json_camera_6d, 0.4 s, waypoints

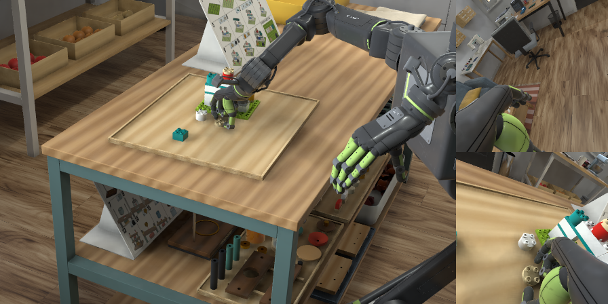R -21 -77 1997, -16 89 43, -48 -45 75, 25, tips 16 19 107, 16 75 108, 6 44 74, -10 40 66, -22 39 60. L 241 44 1215, -4 87 49, 98 -6 19, 96, tips 15 12 123, 21 -106 124, 4 -106 125, -13 -107 122, -28 -104 102. Base. Camera 912, 4 -87 -49
{"right": {"position": [-0.021, -0.077, 1.997], "rotation": [-0.863, 0.088, -0.497, -0.480, -0.449, 0.754], "gripper": 0.025, "thumb": [0.016, 0.019, 0.107], "index": [0.016, 0.075, 0.108], "middle": [0.006, 0.044, 0.074], "ring": [-0.010, 0.040, 0.066], "little": [-0.022, 0.039, 0.060]}, "left": {"position": [0.241, 0.044, 1.215], "rotation": [-0.191, -0.487, 0.852, 0.981, -0.055, 0.188], "gripper": 0.096, "thumb": [0.015, 0.012, 0.123], "index": [0.021, -0.106, 0.124], "middle": [0.004, -0.106, 0.125], "ring": [-0.013, -0.107, 0.122], "little": [-0.028, -0.104, 0.102]}, "base": [0.000, 0.000, 0.000]}

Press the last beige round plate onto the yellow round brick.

{"right": {"position": [-0.020, -0.076, 1.998], "rotation": [-0.867, 0.084, -0.491, -0.473, -0.450, 0.758], "gripper": 0.025, "thumb": [0.016, 0.019, 0.107], "index": [0.017, 0.074, 0.107], "middle": [0.006, 0.044, 0.074], "ring": [-0.010, 0.040, 0.065], "little": [-0.021, 0.039, 0.060]}, "left": {"position": [0.242, 0.044, 1.215], "rotation": [-0.191, -0.487, 0.852, 0.981, -0.055, 0.188], "gripper": 0.096, "thumb": [0.015, 0.012, 0.123], "index": [0.021, -0.106, 0.124], "middle": [0.004, -0.106, 0.125], "ring": [-0.013, -0.107, 0.122], "little": [-0.028, -0.104, 0.102]}, "base": [0.000, 0.000, 0.001]}
